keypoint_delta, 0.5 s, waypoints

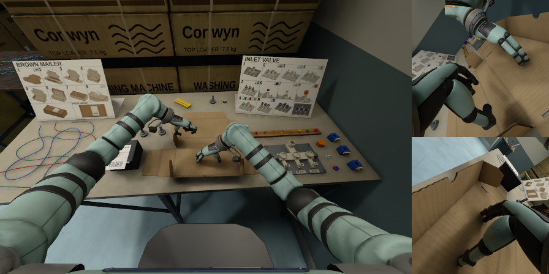R 13 582 337, 0 100 1, -100 0 2, 81, tips 13 -9 103, 18 90 104, 3 84 108. L -87 525 440, 14 99 1, -99 14 -3, 29, tips 13 -11 91, 13 -67 91, 5 -37 62. Base. Head 0 49. Camera 1480, 0 78 63, 100 0 0

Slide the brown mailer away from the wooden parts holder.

R486502453501499497501500500t500498500i500501500m500506497 L500499498496501500505500500t500500499i500501500m500500500 B501500500
